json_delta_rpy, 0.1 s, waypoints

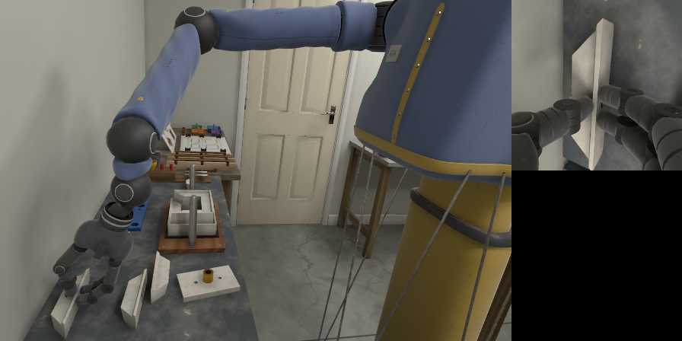R 879 91 48, 43 0 -90, -90 1 -43, 2, tips 0 -14 176, 15 10 178, -15 10 178. Camera 671 725 551, -22 -92 -33, -97 20 9

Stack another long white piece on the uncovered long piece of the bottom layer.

{"arm": {"position": {"x": -8.8, "y": 0.0, "z": 0.5}, "rotation": {"roll": 0.0, "pitch": 0.1, "yaw": 0.0}, "grip": 0.00, "thumb": {"thumb_x": 0.0, "thumb_y": 9.5, "thumb_z": -4.1}, "index": {"index_x": 0.0, "index_y": -6.5, "index_z": -2.5}, "middle": {"middle_x": 0.0, "middle_y": -6.5, "middle_z": -2.6}}}
